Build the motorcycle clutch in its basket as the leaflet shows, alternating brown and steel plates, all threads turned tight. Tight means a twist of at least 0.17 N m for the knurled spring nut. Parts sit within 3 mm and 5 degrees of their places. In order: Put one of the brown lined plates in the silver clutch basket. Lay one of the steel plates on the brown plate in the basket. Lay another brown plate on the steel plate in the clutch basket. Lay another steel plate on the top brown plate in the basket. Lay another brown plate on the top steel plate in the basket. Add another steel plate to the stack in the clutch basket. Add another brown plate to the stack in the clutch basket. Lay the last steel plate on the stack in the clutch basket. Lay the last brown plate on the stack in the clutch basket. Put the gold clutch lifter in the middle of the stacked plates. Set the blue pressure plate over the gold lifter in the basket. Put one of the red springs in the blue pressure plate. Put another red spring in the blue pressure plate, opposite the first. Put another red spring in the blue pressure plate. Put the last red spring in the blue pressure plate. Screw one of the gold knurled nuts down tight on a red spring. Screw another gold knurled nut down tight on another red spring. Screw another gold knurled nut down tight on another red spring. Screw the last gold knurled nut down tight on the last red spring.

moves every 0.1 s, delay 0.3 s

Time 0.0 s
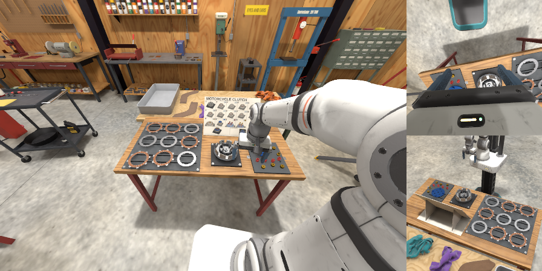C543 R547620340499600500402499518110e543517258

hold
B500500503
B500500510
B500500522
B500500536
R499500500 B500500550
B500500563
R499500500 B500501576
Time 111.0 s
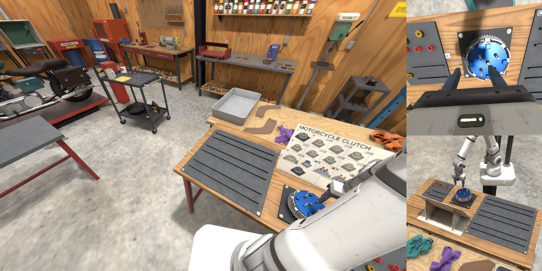C543 R636651300500600500416500554058e579526271

R531527467
R528530470500501500500
R525529473
R520524480
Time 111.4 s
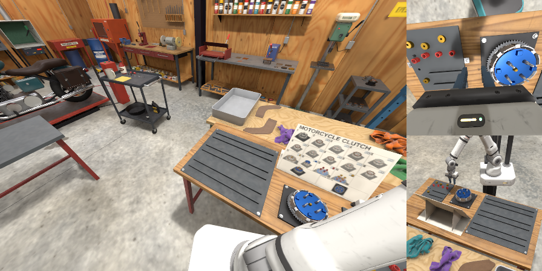C543 R650658285500600500416500554031e592532268

R513517486
R506508493
hold
hold
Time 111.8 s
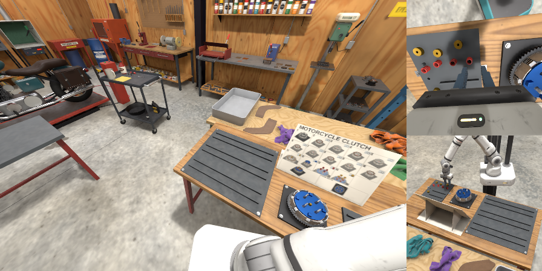C543 R660670274500600501416499554031e603539264

hold
hold
R500507500
R500514499
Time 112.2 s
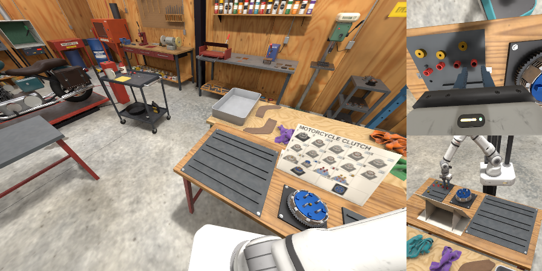C543 R661671273500600500416500554031e604539264

R500518499
R500517499
R499515500
R500513500
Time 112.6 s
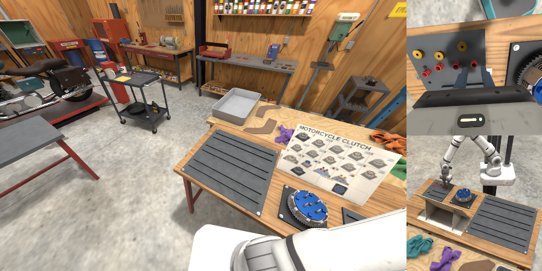C543 R661674273500600500416500554031e607541264

hold
R500502500
hold
hold
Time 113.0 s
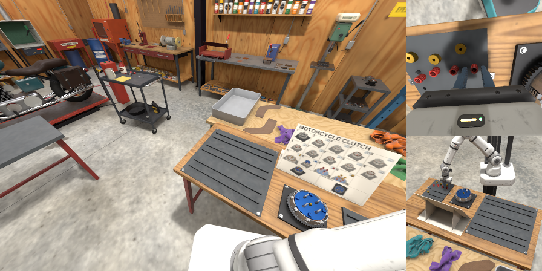C543 R660681273500600500416500555031e610544265

R500500500500500500469
hold
hold
hold
hold
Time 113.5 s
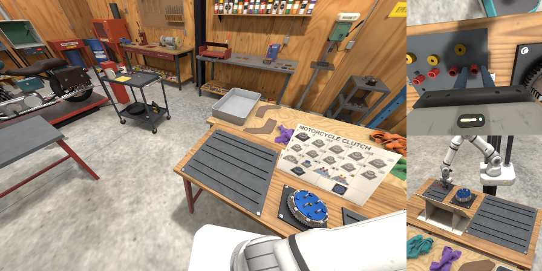C543 R660681273500600500416500555025e610544265

hold
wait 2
R500490500
R499480502
R493471508
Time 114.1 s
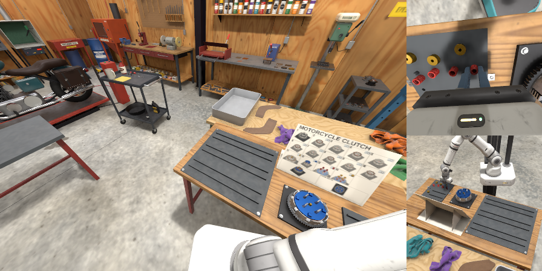C543 R660681273500600500416500555018e610544265

R487468516
R480467524
R475469531
R472472535
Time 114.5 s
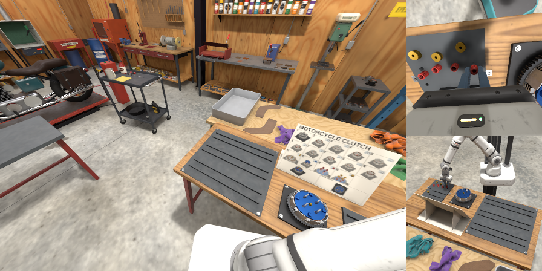C543 R658670276500600500416500555018e602538266

R471474536
R470477537500499501500
R469482538
R468488540500500500500
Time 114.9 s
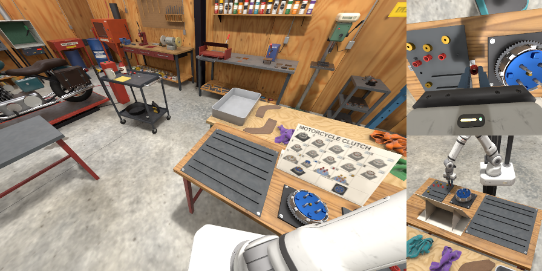C543 R647658290500600500416500555018e588530270

R467493540
R468497539
R471500537
R477502529
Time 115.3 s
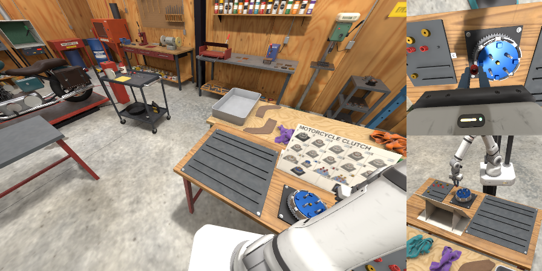C543 R635652305500600499416501554018e578526275

R484501520
R492501510
hold
hold
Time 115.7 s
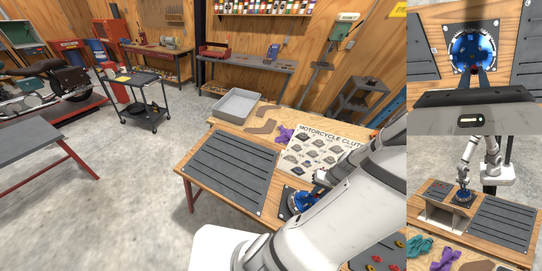C543 R623652319500600500416500554018e574526280

hold
R500507500
R500516501
R501522501
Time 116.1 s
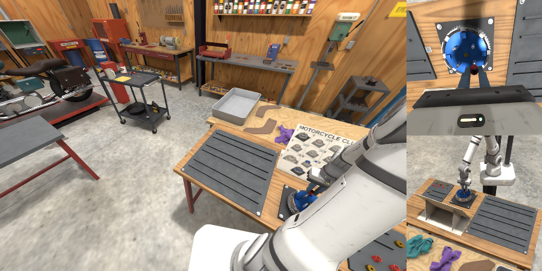C543 R622653320500600500416500554018e574526280

R500522500
R500519499
R500515500500500500510
R500509500500500500509
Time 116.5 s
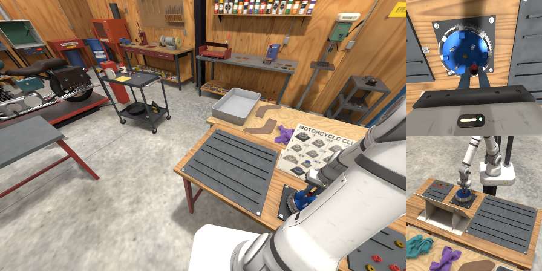C543 R622659320500600500416500554018e578529284

hold
hold
hold
hold
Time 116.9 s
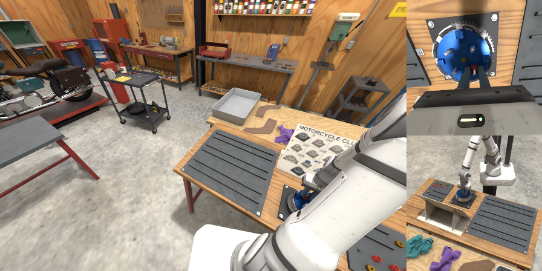C543 R622665320500600500416500554027e581530286

R500490500
R500478499
R504468496
R509466489500500500504
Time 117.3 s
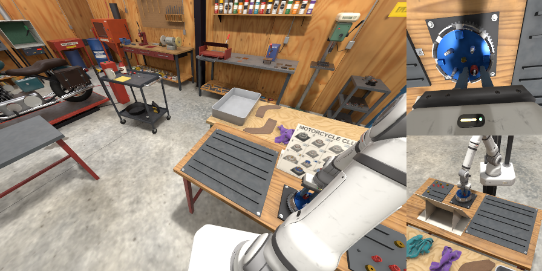C543 R622663320500600500416500554027e580530285

R520477477
R530491466
R536501461
R537506460
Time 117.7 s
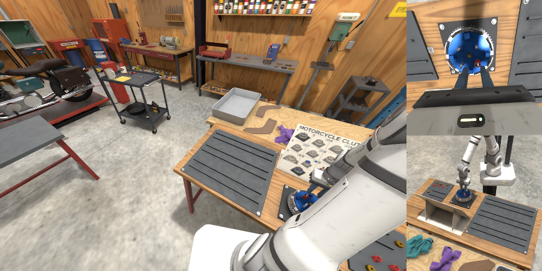C543 R627651315500600500416500554031e575525278

R536509460
R536513459
R536517461
R535520462
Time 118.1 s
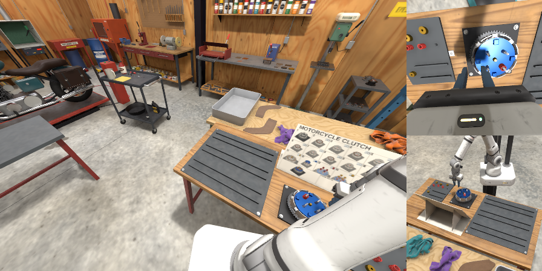C543 R642653299500600500416499554031e583528273

R534522462
R533523462
R532522464
R530521467
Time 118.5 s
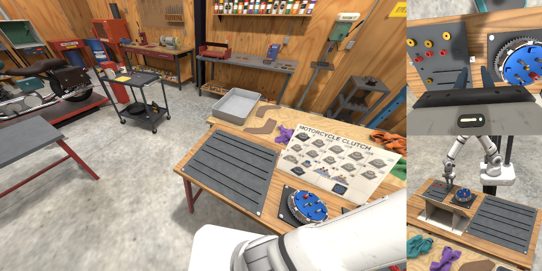C543 R656661282500600500416500554031e596534267

R524516474
R517511482
R508505491
hold
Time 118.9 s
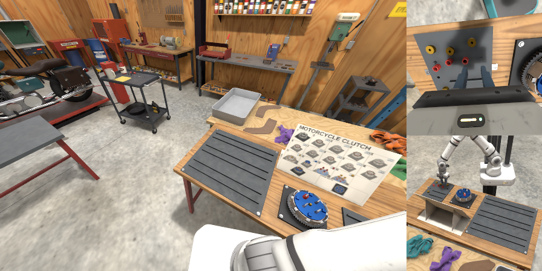C543 R668669269500600500416500554031e607541262

R500500500
hold
R500501500
R500506500
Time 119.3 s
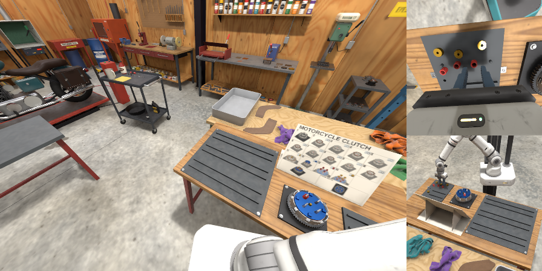C543 R671671266500600500416500554031e609543261

R500513500
R500517500
R501517500
R500515500
R500513500
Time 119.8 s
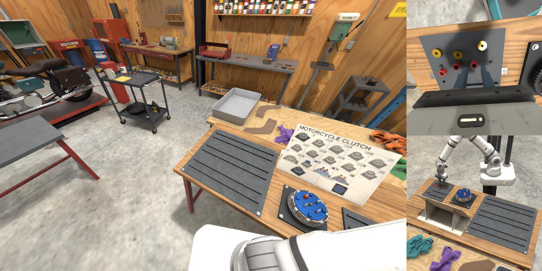C543 R671674266500600500416500554031e612545261

R500508500
hold
hold
hold
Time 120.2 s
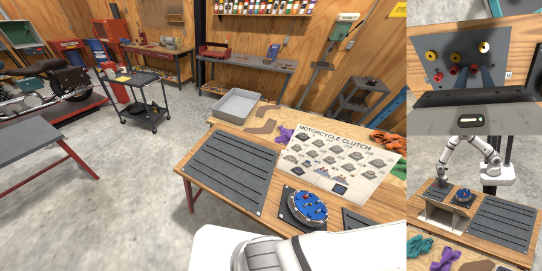C543 R671680266500600500416500554031e615548261

R500500500500500500469
hold
hold
hold
hold
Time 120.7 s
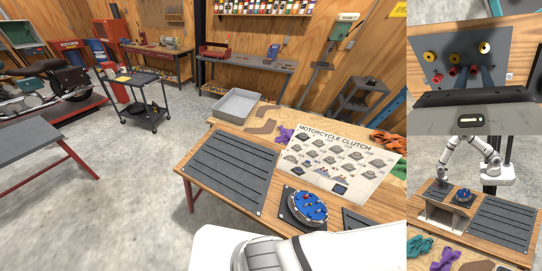C543 R671681266500600500416500554023e615548261

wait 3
R500490500
R499480501
R493471506
R486467512
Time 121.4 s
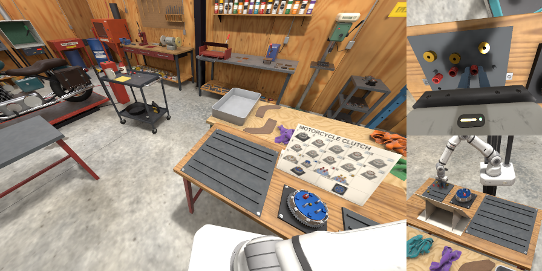C543 R671681266500600500416500554018e614548261

R476467519
R470469524
R467472528
R466473529
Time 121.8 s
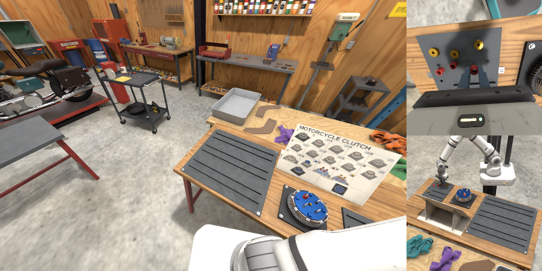C543 R667668270501600500416501554018e604539263

R464477530
R462482530
R461488532
R461493532
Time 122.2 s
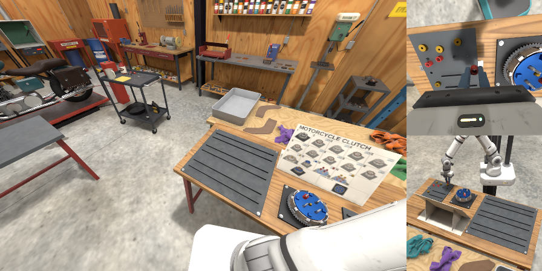C543 R653657281501600500416501554018e589530267

R463498531
R465501529
R473502523
R481501516
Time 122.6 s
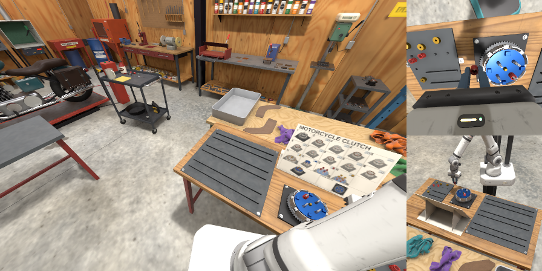C543 R636652294500600499416501554018e577525271

R491500508
hold
R500500500
hold
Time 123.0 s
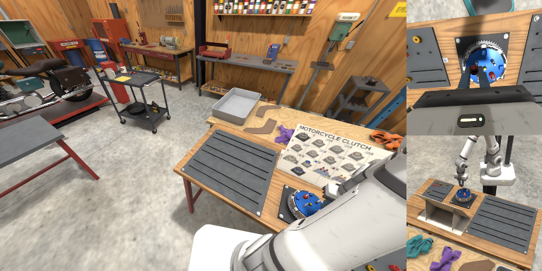C543 R626653303500600500416500554018e573524273

R500502500
R500508500
R500516500
R500521501
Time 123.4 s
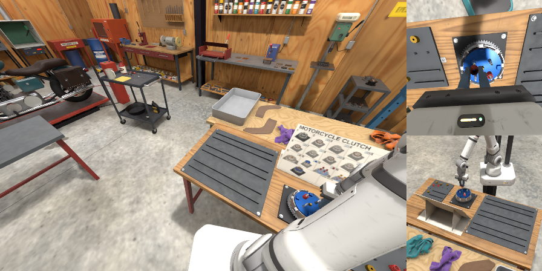C543 R626653303500600500416500554018e574524273

R500522501
R500519500
R500515499501500500510
R500508500501500500509
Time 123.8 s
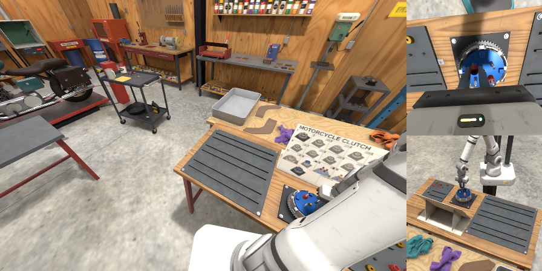C543 R626661304500600500416500554018e579527276

R500503500500500500500
hold
hold
R500499500
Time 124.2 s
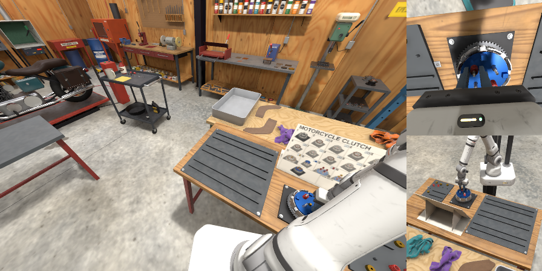C543 R626665303500600500416500554027e582528278

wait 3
R500490500
R501479500
R504468497
R510465492500500500504
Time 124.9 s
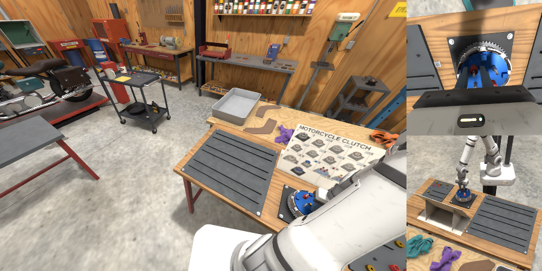C543 R626665303500600500416500554027e581528277

R522476482
R534491472
R541502467
R543505466
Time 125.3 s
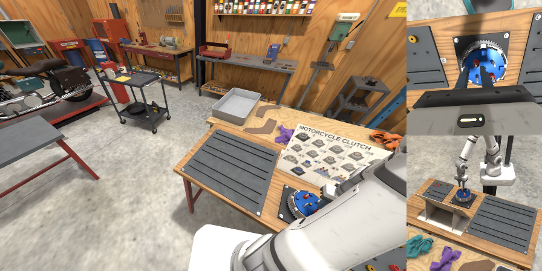C543 R629652301500600500416500554031e575524271

R542508467
R542513467
R541518468
R539520468
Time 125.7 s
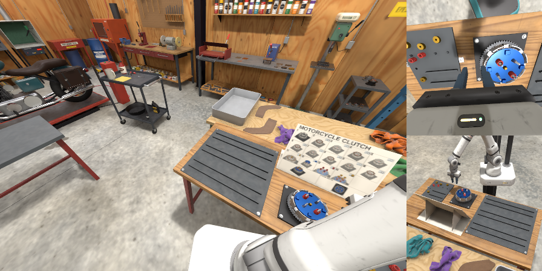C543 R648653286500600501416499554031e586528268

R538522469
R538523469
R538523471
R535521473
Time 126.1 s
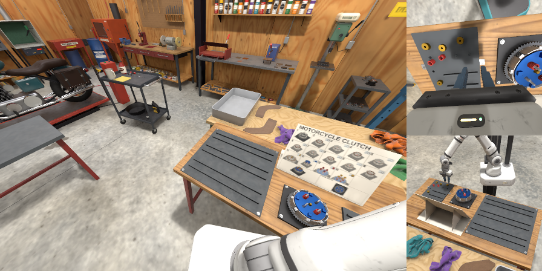C543 R665661273500600501416499554031e600536263

R527516479
R518511485
R509505493
hold
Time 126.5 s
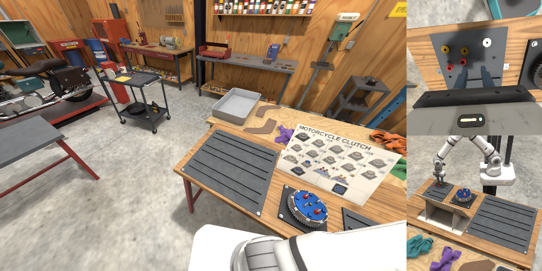C543 R678669262499600500416499554031e612546258

R500500500
hold
R500501500
R500507500
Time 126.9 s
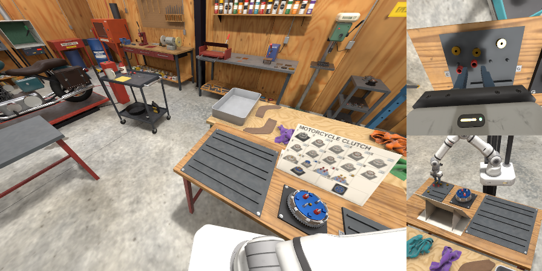C543 R681671260500600500416500554031e614548257

R500513500
R500517500
R500517500
R500516500
R500513500
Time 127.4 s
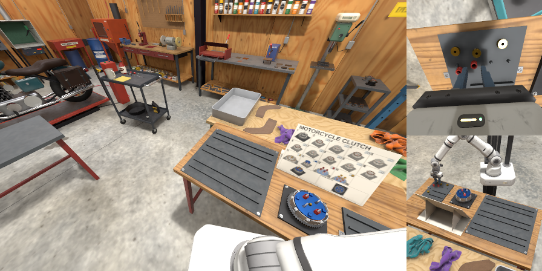C543 R681675260500600500416500554031e617550257

R500507500
hold
R500500500
hold
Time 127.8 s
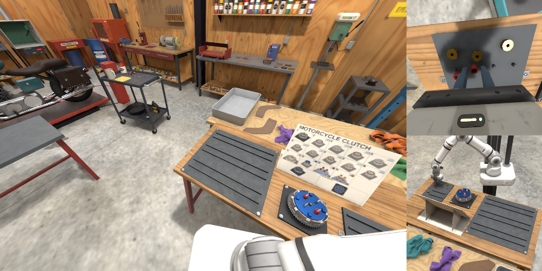C543 R681680260500600500416500554031e619553257

R500500500500500500469
hold
hold
hold
hold
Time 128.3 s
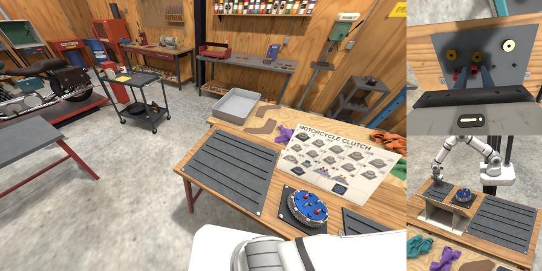C543 R682681260500600500416500554020e619553257

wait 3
R500490500
R499480502
R492472509
R484470517
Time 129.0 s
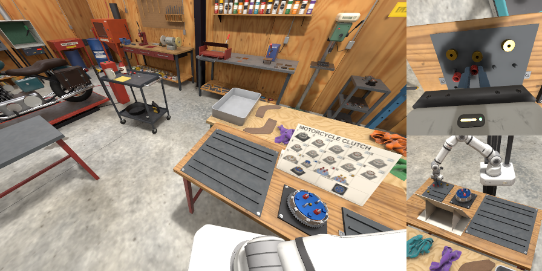C543 R681680260500600500416500554018e619553257

R477471526
R471475532
R468478535
R467478536
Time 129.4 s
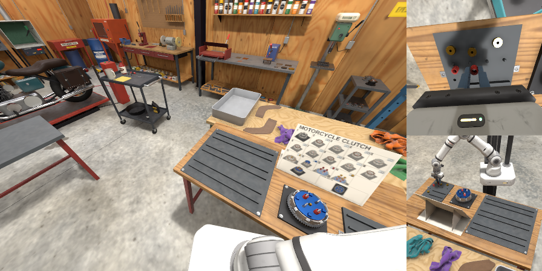C543 R677669264500600500416500554018e610544260

R467478536
R467480536
R467483537
R466487538
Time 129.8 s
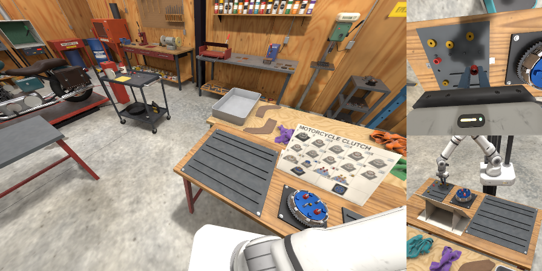C543 R662658281501600500416500554018e597534267

R465491539
R465495539
R466498537
R469501534
